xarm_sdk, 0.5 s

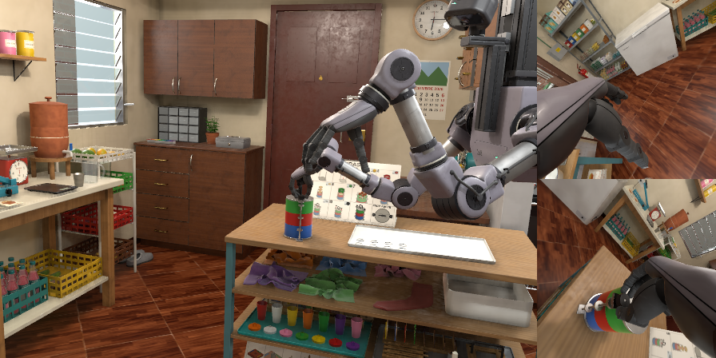R 588 -443 968, -11 -24 -97, 91 -41 0, 24, tips 15 27 124, 22 66 125, 5 66 125, -12 41 56, -28 40 51. L 592 425 1214, 0 0 -100, -100 0 0, 96, tips 15 12 123, 26 -105 124, 5 -106 125, -16 -106 122, -40 -102 103. Base. Camera 742 1395 1357, -1 -98 -18, -100 1 4
right.set_servo_cartesian([587.7, -442.8, 967.9, -179.9, 15.0, 66.0])
right.set_gripper_position(213)
right.move_thumb(14.5, 27.1, 123.9)
right.move_index(22.2, 66.4, 124.8)
right.move_middle(5.0, 66.0, 125.1)
right.move_ring(-11.6, 41.4, 56.2)
right.move_little(-27.7, 39.7, 51.0)
left.set_servo_cartesian([592.3, 424.9, 1214.2, 180.0, 0.0, -90.0])
left.set_gripper_position(850)
left.move_thumb(15.0, 12.0, 123.1)
left.move_index(25.9, -105.4, 124.4)
left.move_middle(5.0, -106.2, 125.3)
left.move_ring(-16.1, -106.3, 121.7)
left.move_little(-39.7, -102.0, 103.2)
base.move(0.0, 0.0, 0.0)

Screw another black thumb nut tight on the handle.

right.set_servo_cartesian([584.1, -443.7, 969.4, -180.0, 14.6, 133.2])
right.set_gripper_position(272)
right.move_thumb(14.4, 23.2, 123.8)
right.move_index(22.4, 69.3, 124.9)
right.move_middle(5.0, 70.0, 124.9)
right.move_ring(-11.6, 39.9, 63.2)
right.move_little(-26.6, 37.4, 57.8)
left.set_servo_cartesian([592.4, 424.6, 1214.1, 180.0, 0.0, -90.0])
base.move(0.0, 0.1, 0.0)
